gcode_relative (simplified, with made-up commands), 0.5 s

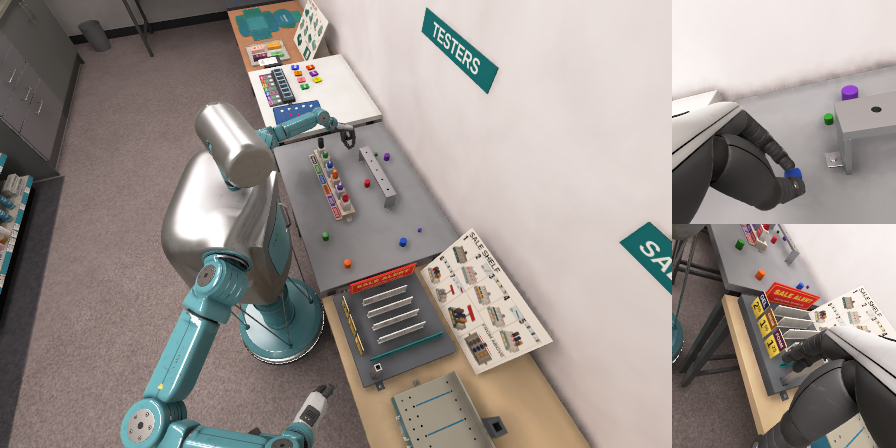R 280 -484 188, 0 0 -100, 51 86 0, 96, tips 15 -12 123, 24 105 124, 4 106 125. L 365 657 55, 27 -30 -91, -73 -68 0, 2, tips 15 -35 124, 16 -60 125, 6 -44 67. Base. Camera 355 -535 1114, -4 56 -83, 100 4 -2

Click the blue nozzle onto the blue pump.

T2 G91 G1 X-25.6 Y7.7 Z-0.4 A16.8 B15.8 C5.6 S0.0
T2 M100 (thumb) 0.2 0.4 -1.0
T2 M100 (index) 0.8 1.7 -0.7
T2 M100 (middle) 0.1 -0.6 -3.3
